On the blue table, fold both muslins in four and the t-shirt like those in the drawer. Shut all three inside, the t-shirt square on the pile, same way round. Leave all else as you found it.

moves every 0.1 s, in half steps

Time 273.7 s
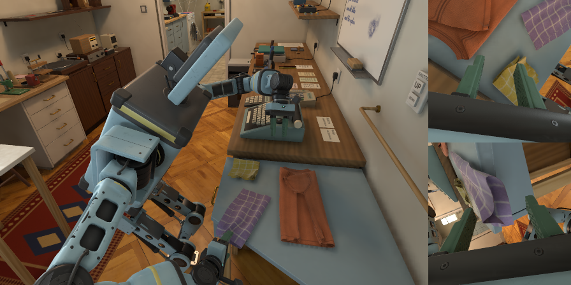C533 R504680377538543582482590461067e426612303 L559634467493586450406478475040e529612559

R509502525
R511502524500500500500
R510502522
R512500520500500498503
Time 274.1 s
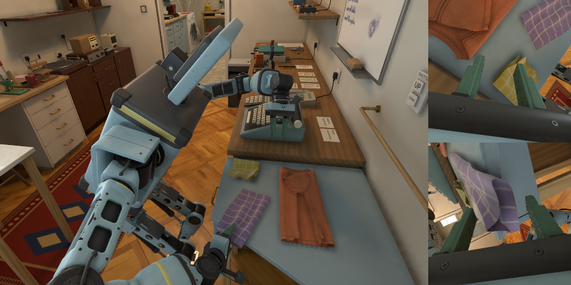C533 R506681382538544581481590460067e431613303 L559634467493586450406478475040e529612559

R511500516
R508500513
R503500507
hold
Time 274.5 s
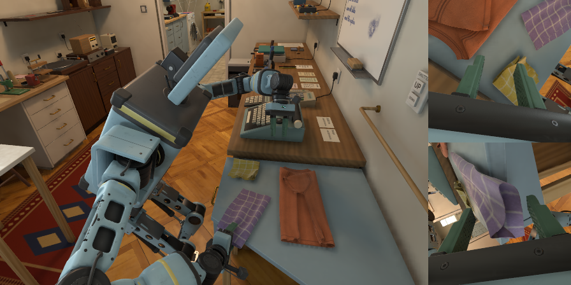C533 R508681384538544581482590460070e434614303 L559634467493586450406478475040e529612559

hold
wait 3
R500498500500500500490
R500498500500500500479
R500496500
